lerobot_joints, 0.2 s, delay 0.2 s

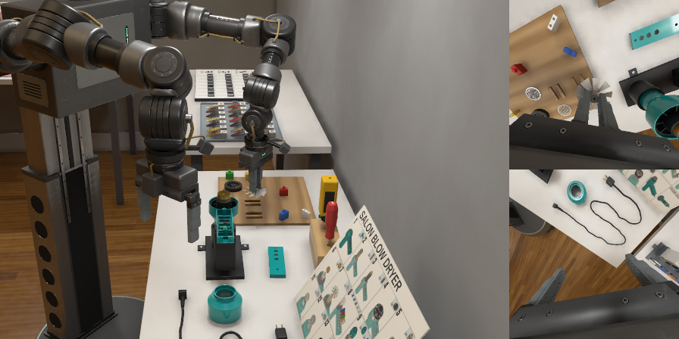R joints 110 20 -138 51 -69 39 -147, 670 -369 349, 0 0 -100, 100 -5 0, 110. L joints 88 26 -117 102 -63 -8 -14, 482 206 137, 0 0 -100, 2 -100 0, 15. Torso joints 852. Base. Camera 1305 -1054 900, -50 76 -43, 83 56 2
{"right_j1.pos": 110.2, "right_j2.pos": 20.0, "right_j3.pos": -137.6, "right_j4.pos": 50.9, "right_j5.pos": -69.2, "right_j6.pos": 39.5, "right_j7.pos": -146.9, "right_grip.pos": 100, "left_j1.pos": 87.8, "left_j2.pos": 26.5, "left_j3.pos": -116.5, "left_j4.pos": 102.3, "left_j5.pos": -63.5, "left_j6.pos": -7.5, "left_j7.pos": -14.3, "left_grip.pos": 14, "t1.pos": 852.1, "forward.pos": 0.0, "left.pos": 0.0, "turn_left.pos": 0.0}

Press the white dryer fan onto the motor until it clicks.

{"right_j1.pos": 110.2, "right_j2.pos": 20.0, "right_j3.pos": -137.5, "right_j4.pos": 51.0, "right_j5.pos": -69.2, "right_j6.pos": 39.4, "right_j7.pos": -146.8, "right_grip.pos": 100, "left_j1.pos": 93.2, "left_j2.pos": 16.0, "left_j3.pos": -112.1, "left_j4.pos": 103.3, "left_j5.pos": -68.7, "left_j6.pos": -1.6, "left_j7.pos": -1.8, "left_grip.pos": 0, "t1.pos": 851.9, "forward.pos": 0.1, "left.pos": 0.0, "turn_left.pos": 0.0}
